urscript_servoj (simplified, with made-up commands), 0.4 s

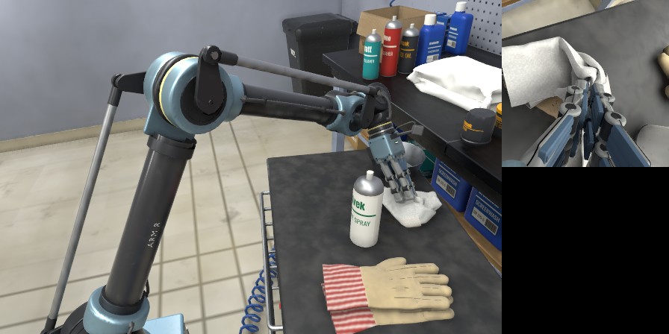R joints -28 32 114 -36 97 -107, 980 215 58, 16 -58 -80, -76 -59 27, 4. Camera 511 -440 644, 11 84 -54, 98 -19 -10
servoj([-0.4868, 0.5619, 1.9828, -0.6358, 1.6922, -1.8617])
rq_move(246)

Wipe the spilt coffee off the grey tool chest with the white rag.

servoj([-0.4811, 0.5472, 2.0039, -0.6355, 1.6907, -1.8647])
rq_move(255)
